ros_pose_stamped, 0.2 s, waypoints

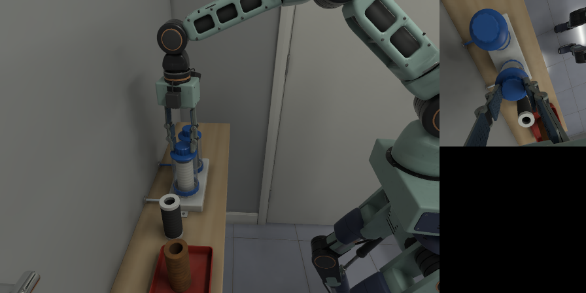R 635 -3 205, 0 1 -100, -100 4 0, 44. Base. Camera 434 610 611, 13 -83 -55, -99 -16 0
pose: {position: {x: 0.6346, y: -0.0028, z: 0.2054}, orientation: {x: -0.694, y: 0.720, z: 0.002, w: 0.004}}
gripper: {position: 0.0443}
base: {forward: 0.0000, left: 0.0000, turn_left: 0.000}

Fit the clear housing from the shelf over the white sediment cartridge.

pose: {position: {x: 0.6345, y: -0.0018, z: 0.2014}, orientation: {x: -0.555, y: 0.832, z: 0.001, w: 0.004}}
gripper: {position: 0.0351}
